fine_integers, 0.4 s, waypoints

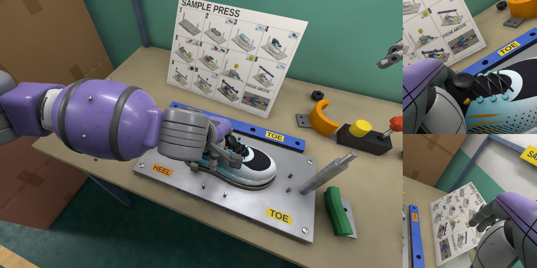R 372 -309 317, 28 20 -94, 77 54 34, 89, tips 15 -5 124, 21 98 125, 4 98 125, -12 100 122. L 404 -49 79, -4 -11 -99, -92 39 -1, 82, tips 15 1 124, 21 -96 126, 4 -96 126, -13 -96 122. Base. Head 0 54. Camera 162 0 494, 58 0 -81, 0 -100 0
37232,-30910,31690,13565,26116,4635,8891,1528,-550,12422,2102,9845,12529,371,9838,12510,-1247,9979,12170,40438,-4897,7928,16762,-25456,1031,8213,1525,129,12416,2091,-9559,12570,361,-9610,12582,-1288,-9597,12174,0,0,0,2,9500

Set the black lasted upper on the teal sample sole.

37221,-30904,31707,13563,26114,4636,8895,1525,-553,12419,2099,9945,12529,370,9821,12510,-1245,9970,12170,40435,-4885,8021,16770,-25442,901,7831,1525,58,12401,2093,-9328,12549,360,-9385,12555,-1289,-9384,12170,-44,42,-4,10,9495
